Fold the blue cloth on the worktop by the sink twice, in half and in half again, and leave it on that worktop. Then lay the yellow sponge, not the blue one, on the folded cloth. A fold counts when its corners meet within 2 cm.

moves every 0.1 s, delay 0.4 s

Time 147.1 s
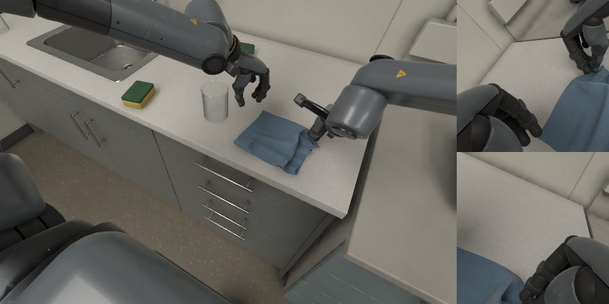C552 R555612352483598512561501579000t517542622i524553625m506550624r487541561e599525264 L514595369499600499414498449030t517477624i526430625m506430624r487460567e425509314

R500505500497502496500t502516494i499487496m500491496
R500504499t504525489i499483494m500487494r500500499
R500505499i499484493r500501497
Rt504525489m500489494
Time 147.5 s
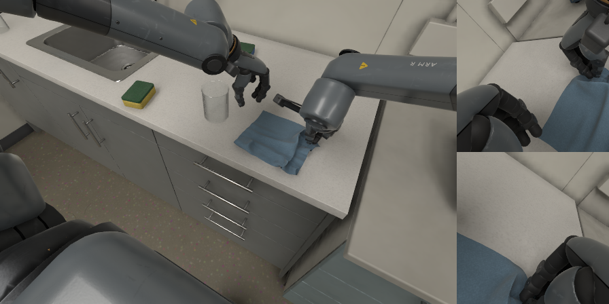C552 R555615352499600501567501574000t516542622i524552625m506549624r487541561e590526271 L514595369499600499414498449030t517477624i526430625m506430624r487460567e426509313

Ri499484493r500501498
Rt504525489r500501498
hold
hold
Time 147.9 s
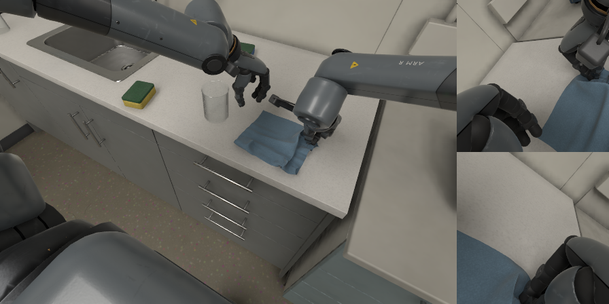C552 R555616352500600500567500574000t516543622i524550625m506546623r487542558e589527272 L514595369499600499414498449030t517477624i526430625m506430624r487460567e426509314

Rt503521491i499487495m500493495r500500501
Rt502503498i500502500m500508501r500498504
Rt501485501i501515500m500520501r500500506
Rt500477501i502520500m500523502r500498507
R501505499t500477501i502521499m500516500r500499506
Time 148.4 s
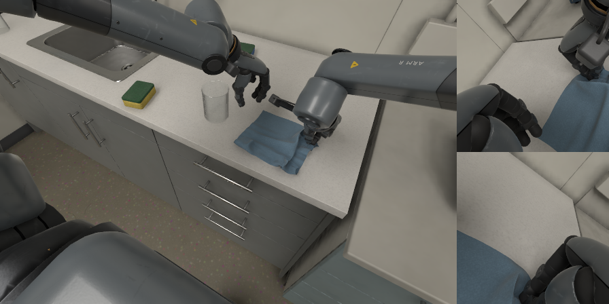C552 R555615352500600500567500574000t516544623i524551625m506546624r486543557e589527272 L514595369499600499414498449030t517477624i526430625m506430624r487460567e426509314

Rt500482500i502519498m500512500
Rt500486500i501515498m500509500
Rt500489500i501509499
Rt500491501i500499502m500505501
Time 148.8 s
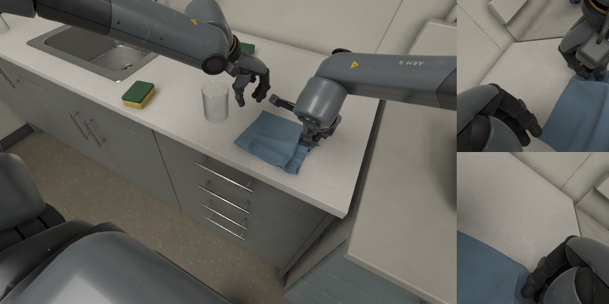C552 R555615352500600500567500574021t517528623i525566624m506567624r487541565e589527272 L514595369499600499414498449030t517477624i526430625m506430624r487460567e426509314

Rt500497501i500500502m500503501
Rt500509500i500496501m500497500r500500499
Rt501521497i499493499m500491498r500500497
Rt502529493i499488498m500487496
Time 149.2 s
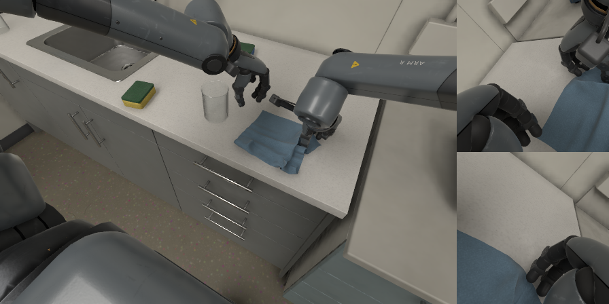C552 R555616352500600500567500574040t517519622i527579624m506573624r487541566e589527272 L514595369499600499414498449030t517477624i526430625m506430624r487460567e426509314

Rt502520495r500500497
Rt501505499i500495500m500496500r500500497
Rt499495503
Rt499492504i500501501m500501502r500500497
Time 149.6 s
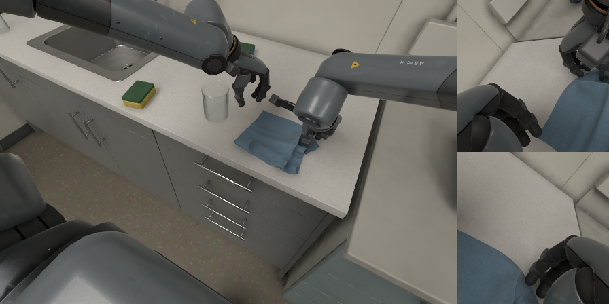C552 R555616352500600500567500574017t518536620i526572624m506566622r487541564e589527272 L514595369499600499414498449030t517477624i526430625m506430624r487460567e426509314

Rt499493503
R500503499r500501498
Rt500497501m500500501
R500501499t500496501r500501500 L502501499500503500500
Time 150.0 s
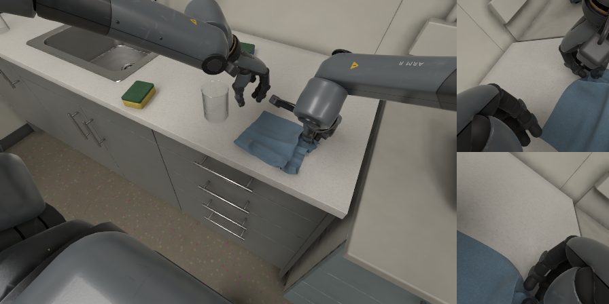C552 R555616352500600500567500574010t518539621i525568624m506563623r487541561e589527272 L514595369499600499414498449030t517477624i526430625m506430624r487460567e426509314

R500498499t499492502i500501501m500503501r500499503 L504502498500507500500
R500492499t499489502i500501501m500506501r500499506 L507504497500511500500
R500486499t499490501m500506501 L510506496500515500500
R497483493500499500500t500494500i500501500m500504500r500499505 L512508495500516499500
R493482484500496500500 L512511493500514499500e511507508
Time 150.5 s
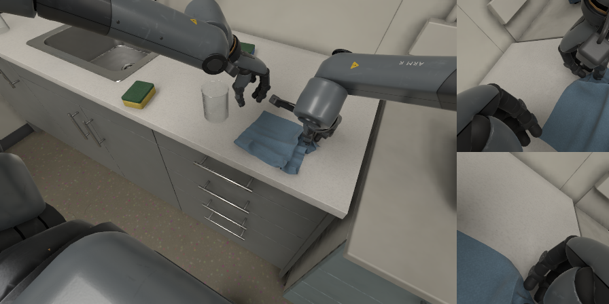C552 R555615352500600500567500574015t518535622i526569624m506563624r487542559e589526272 L515595369499600499412498452030t517477624i526430625m506430624r487460567e426509314

R491482478499495500500r500500502 L511513493500511499500e513504507
R491482475499495500500 L511513493500507500500e512503506
R492486477500495500500 L509511494500504500500
R493489482500496500500 L507509496500503500500
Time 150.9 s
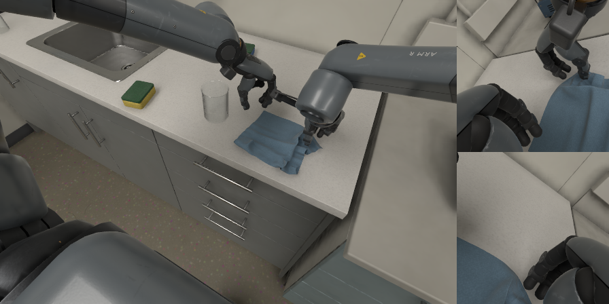C552 R554609349500600500566500575029t517524624i526570625m506570625r487540566e591521269 L519598367499600499404499472030t517477624i526430625m506430624r487460567e430512318

R495493488499498500500 L504506498500502500500
R497497495
L500501500
hold
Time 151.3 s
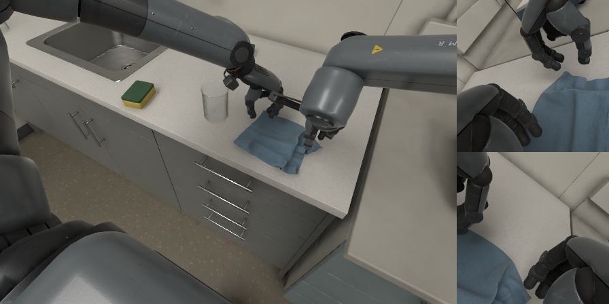C552 R550602339500600500560500580029t517524623i526570625m506570624r487540567e595515264 L524604364499600499402499482030t517477624i526430625m506430624r487460567e434514320

hold
R503502502499499500500 L500501499
R507506505496497499500 L500504499
R510509508493495497500 L500507500
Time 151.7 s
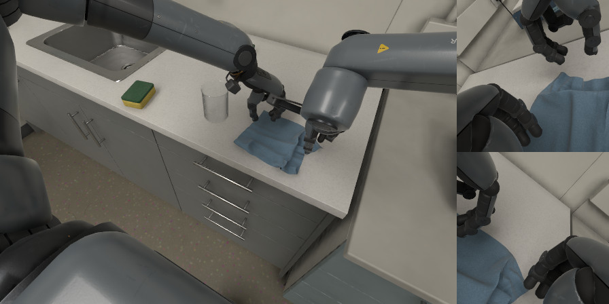C552 R549601337500600499559501581029t517524623i526570625m506570624r487540567e595514263 L524605364499600499401499483030t517477624i526430625m506430624r487460567e435514320

R513512511490493496500 L500509500
R513513511490493497500 L500510500501500500500
R510511508493494498500 L500510500
R507508505496496498500 L499511499
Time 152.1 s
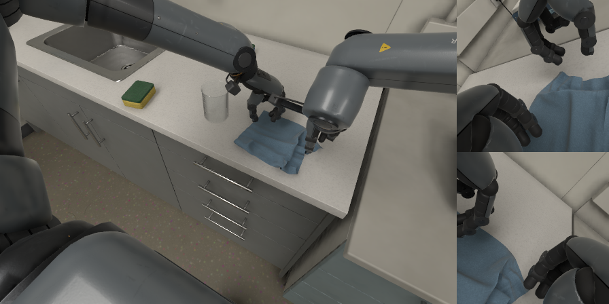C552 R551603339501600495557504582029t517524623i526570625m506570624r487540567e595516264 L524606364499600499401499483030t517477624i526430625m506430624r487460567e435515321

R503510502 L499511499
R501510500 L499508499
hold
R500501500
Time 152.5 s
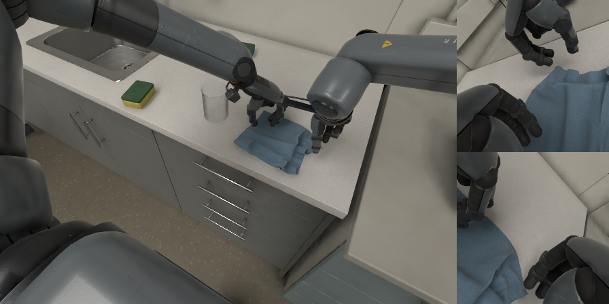C552 R556608342507598483549512586029t517524623i526570625m506570624r487540567e594521266 L524611364499600500401499483030t517477624i526430625m506430624r487460567e437515321

hold
hold
hold
R500501500 L499501500
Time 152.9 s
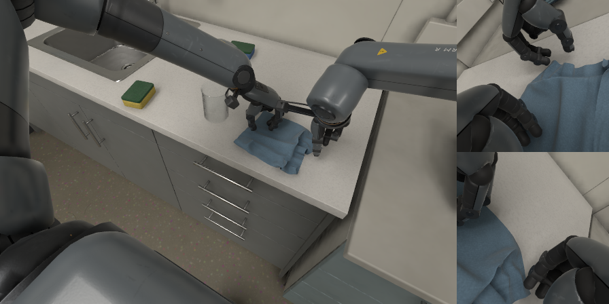C552 R557611343508598482548512587029t517524623i526570625m506570624r487540567e594522267 L524613364499600500401499483030t517477624i526430625m506430624r487460567e438515322

R500502499 L499502499
R500502499
R500502499
hold
R500500500
hold
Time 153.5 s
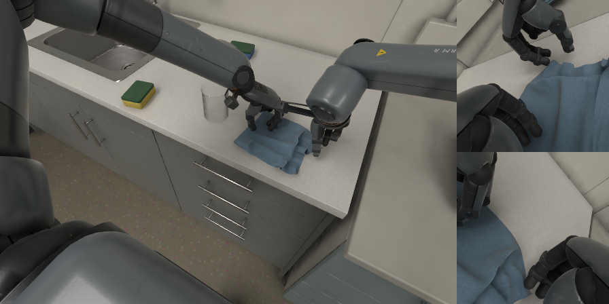C552 R557611342508598482548512587029t517524623i526570625m506570624r487540567e594523267 L524614363499600500401499483030t517477624i526430625m506430624r487460567e438515322

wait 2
R500501500 L499501500
R500502499
R500502499
R500502500 L500500499
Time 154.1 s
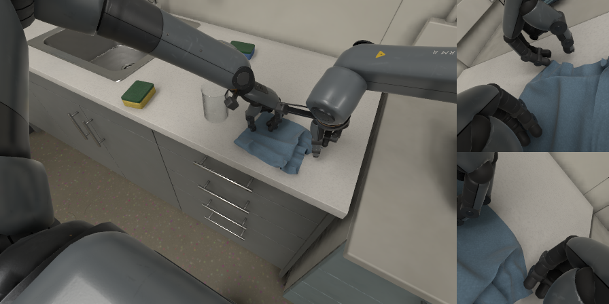C552 R557612342508598482548512587029t517524623i526570625m506570624r487540567e594523267 L524614363499600500401499483030t517477624i526430625m506430624r487460567e438515322

R500501500
L500500500
hold
hold
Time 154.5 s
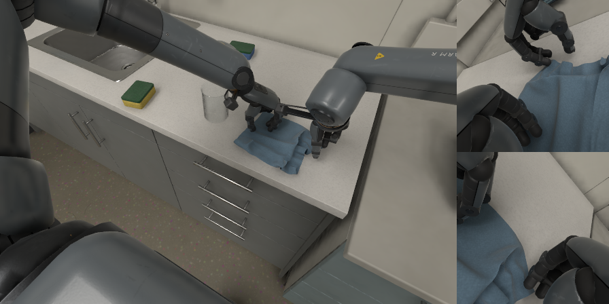C552 R557613342507598482548512587029t517524623i526570625m506570624r487540567e594523268 L524614363499600500401499483030t517477624i526430625m506430624r487460567e438515322

hold
R501501499 L499501499
R501502499
R500502499
R500501500 L500500500
R500501500
hold
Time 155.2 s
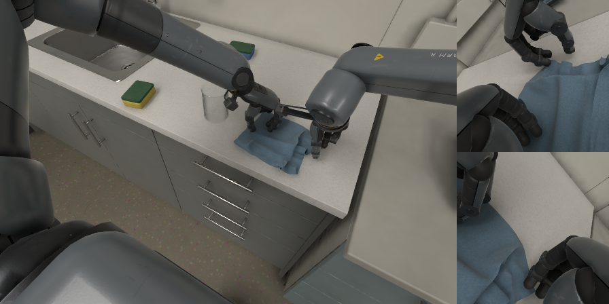C552 R557613342508598482548512587029t517524623i526570625m506570624r487540567e594523267 L523615363499600500401499483030t517477624i526430625m506430624r487460567e438515322

hold
hold
hold
R500501500 L500501499
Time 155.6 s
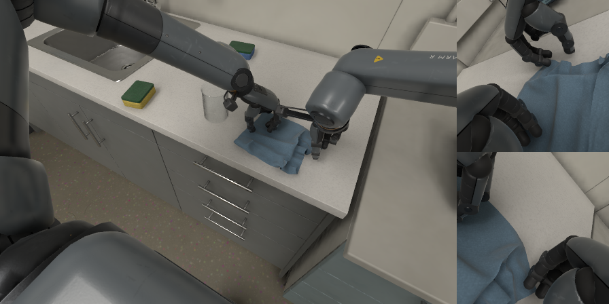C552 R557614342508598482548512587029t517524623i526570625m506570624r487540567e594524268 L523615363499600500401499483030t517477624i526430625m506430624r487460567e438515322

R500502499 L499501499
R500502499
R500502499 L500500500
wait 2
Ri500499500
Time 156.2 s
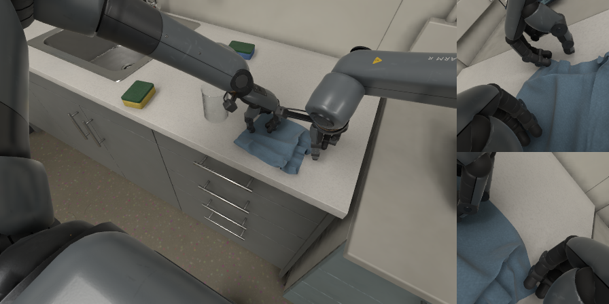C552 R557614342508598482548512587030t517524623i526570625m506570624r487540567e594524268 L523615363499600500401499483030t517477624i526430625m506430624r487460567e438515322

L499501499
L499502499
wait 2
R502502501
R505502503
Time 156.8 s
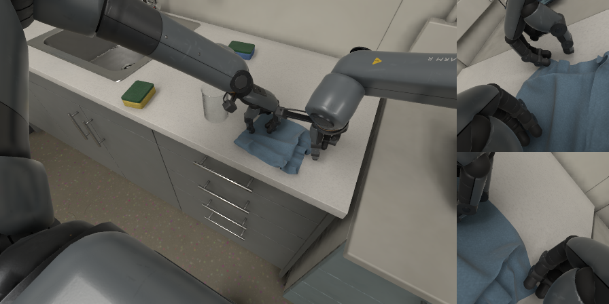C552 R557614342508598483548512587029t517524623i526570624m506570624r487540567e594524268 L523615363499600500401500483030t517477624i526430625m506430624r487460567e438515322

R508501505i500500501
R511501507i500502501
R512502508
R513502508i500504501
R513502508
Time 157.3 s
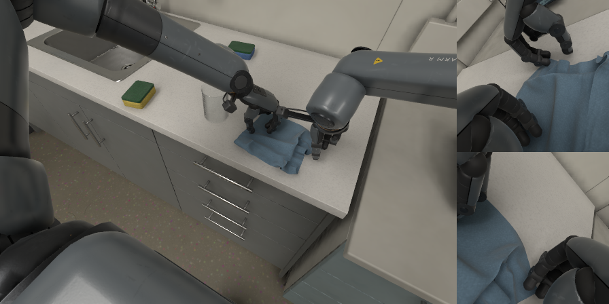C552 R558614343508598482548512587028t517524623i525568624m506570624r487540567e594524268 L523615363499600500401500483030t517477624i526430625m506430624r487460567e438516322

R512502508i500505501
R510502507i501506501
R508502505
R505502503i501506501
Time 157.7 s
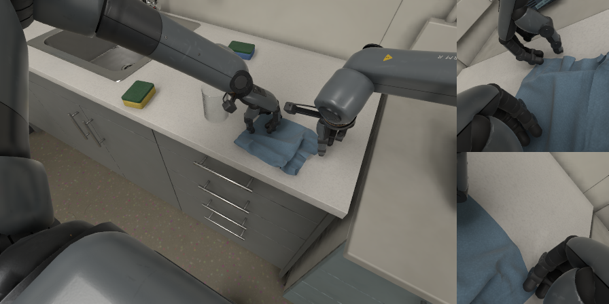C552 R563614347507598482548512587028t517524623i525567625m506570624r487540567e596526267 L523615363499600500401500483030t517477624i526430625m506430624r487460567e438516322

Ri501506500 Li500499500
hold
hold
Ri500505501
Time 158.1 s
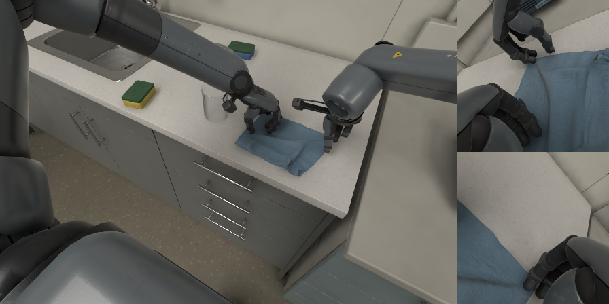C552 R567614349507598482548512587029t517524623i525568625m506570624r487540567e596527267 L523615363499600500401500483030t517477624i526430625m506430624r487460567e438516322

Le504496499
Lt499501500
R501499500t500496500i501508501m500504500 L501498501t499504500i500496500m500496500
R500488499i501509501 L500488500
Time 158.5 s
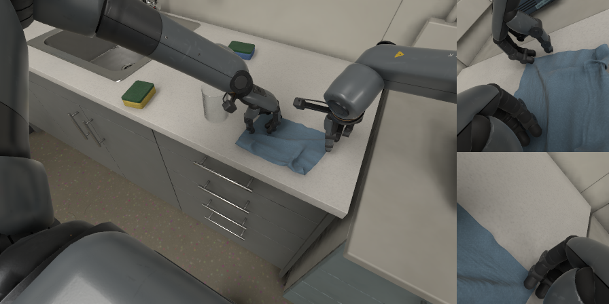C552 R567614349508598482548512587030t517524623i526570624m506570624r487540567e596527267 L523615363499600500401499483031t517477624i526429624m506430624r487460567e438516322

R497478497 L499477498500499500500t500503500
R492476492501499501500t500498500i500499500 L496476494500494500500
R489481487502498501500i500496499 L493481491500488500500e499475485
R489485485503498502500i500495499 L493485491500486501500i500501500e504472483
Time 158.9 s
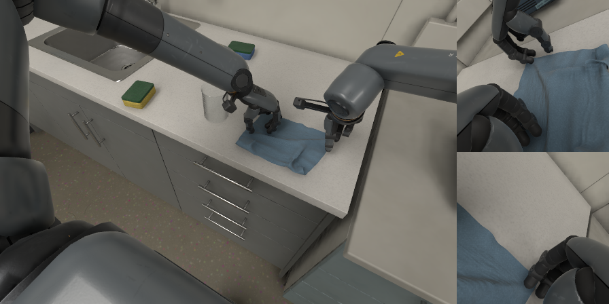C552 R567613349508598482548512587035t517522623i526576625m506572624r487540567e596525266 L523614363499600500401499483035t516479624i526427625m506427624r487460567e438514321

R489487485503498502500 L493487492500485501500e503476483
R488488485503497502500 L493488492499484500500e496482484
R486486484503497502500 L492487489499484500500e484492488
R485485483504497502500 L491486487499484500500e471505493
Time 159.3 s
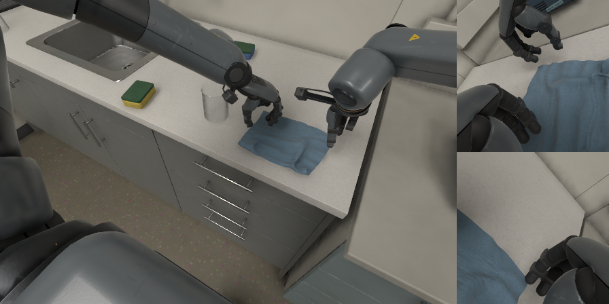C552 R564604345507599485546511588039t517520623i526576625m506574624r487540567e599520263 L521605360499600500404499471038t517480624i526425624m506426625r487460567e437504315

R484484481504497502500 L491485488500483499500e464514495
R485485481503497503500 L492484489500483500500e468515495
R486485482503497503500 L492484489500483500500e477510493
R488487484503498502500 L493486490500485500500e484505493
